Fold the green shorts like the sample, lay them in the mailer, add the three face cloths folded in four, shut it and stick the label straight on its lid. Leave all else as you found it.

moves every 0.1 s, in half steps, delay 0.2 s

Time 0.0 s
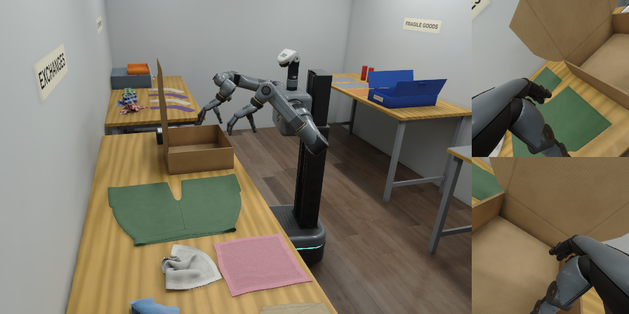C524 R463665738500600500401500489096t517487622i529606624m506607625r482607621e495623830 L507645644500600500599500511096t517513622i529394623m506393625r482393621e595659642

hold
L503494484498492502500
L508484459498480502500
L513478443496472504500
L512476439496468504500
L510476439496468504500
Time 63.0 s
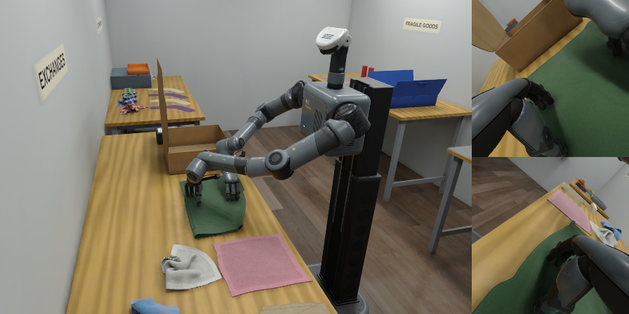C524 R497711612500600500522500402070t517503624i527589625m506589624r484590621e539641704 L456710601499600500529500404069t517497624i527411625m506411624r483409621e539640543

Rt500503500i500499500m500497501r500497500 Lt500498500i500503500m500503501r500503500
Rt500505500i500496500m500495501r500495500 Lt500495500i499505500m500505500r500505500
R498508502m500495500r500495500 Li499505500r500505500
Rt500505500i500496500m500495500r500495500 Li499506500m500505500r500505500
Rt500505500i500496500m500495500r500495500 Lt500495500m500505500r500505500
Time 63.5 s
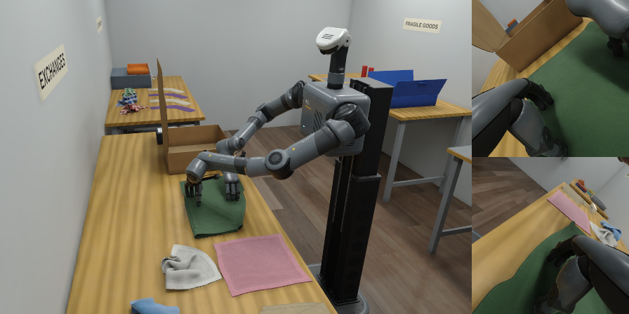C524 R497711612500600500522500402066t517504623i527587625m506587625r484586621e539641704 L456710601500600501529501404065t516495624i527414625m506413624r484414621e539640543

Rt500505500i500496500m500495500r500495500 Li499505500m500505500r500505500
Rt500506500i500496500m500495500r500495500 Lt501495500i499505500m500505500r500505500
Ri500495500m500495500r500495500 Lt501495500i499505500m500505500r500505500
Rt500506500m500495500r500495500 Lt501494500i500505500r500505500
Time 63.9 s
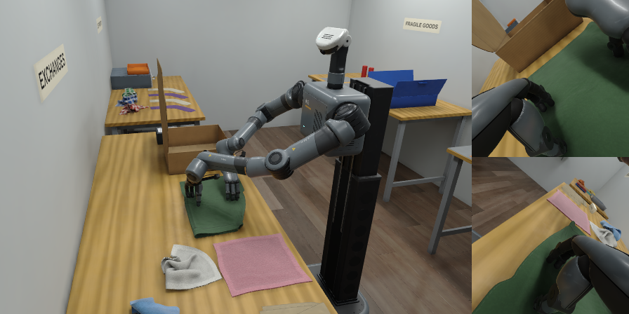C524 R497711612500600500522500402060t516506623i527584625m506583625r484579621e539641704 L456710601500600501529501404059t516493623i527418625m506417624r484420621e539640543

Rt500506500i500495500m500495500r500495500 Li500505500m500504500r500505500
Ri500495500m500495500r500495500 Lt500494500i500505500m500504500r500505500
Rt501506500i500495500m500495500r500495500 Lt500494500i500505500m500504500r500505500
Rt501506500i500495500m500495500r500495500 Lt500494500i500505500m500504500r500505500
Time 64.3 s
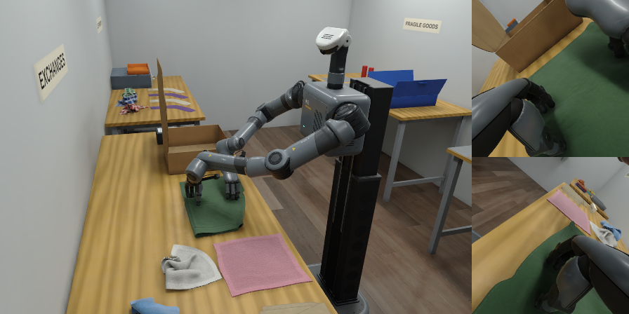C524 R497711612500600500522500402053t516510623i527580625m506579625r485573621e539641704 L456710601500600501529501404053t517490623i526421625m506421624r485426621e539640543

Rt501506500i499495500m500495500r500495500 Lt500494500i500505500m500504500r500505500
Rt500506500i499494500m500495500r500495500 Lt500494500i500505500m500504500r500505500
Rt500506500i499494500m500495500r500495500 Li500505500m500504501r500505500
Rt500506500i499494500m500495500r500495500 Lt500494500i500505500m500504501r500505500
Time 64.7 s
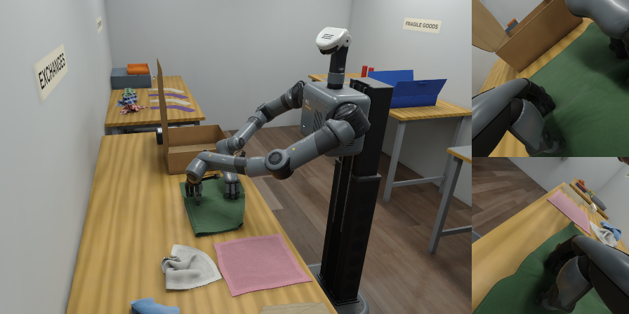C524 R497711612500600500522500402045t517513623i526575625m506575625r486567621e539641704 L456710601500600501529501404045t516487624i526424625m506425624r486432621e539640543

Rt500506500i499493499m500495500r500495500 Li499505500m500505500r500505500
Rt501506500i499493499m500495500r500495500 Lt500494500i499506500m500505500r500505500
Rt501506500i499494500m500495500r500495500 Lt501494500i499506500m500505500r500505500
Rt501506500i500495500m500495500r500495500 Lt501494500i499506500m500505500r500505500
